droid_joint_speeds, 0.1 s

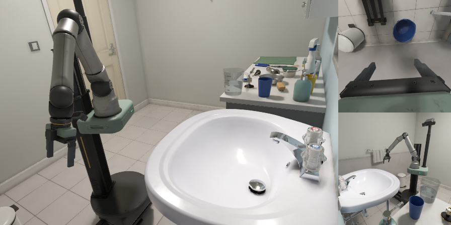R joints 83 23 5 113 -27 32 -125, 95 -513 894, -16 -28 -95, 93 -37 -4, 110. Torso joints 455. Base. Camera 625 -1073 1319, -18 90 -40, 98 16 -10

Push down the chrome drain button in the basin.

[-0.13, -0.06, 0.04, 0.03, 0.19, 0.06, 0.29, 0.36, 0.000, 0.000, 0.000, 0.00]
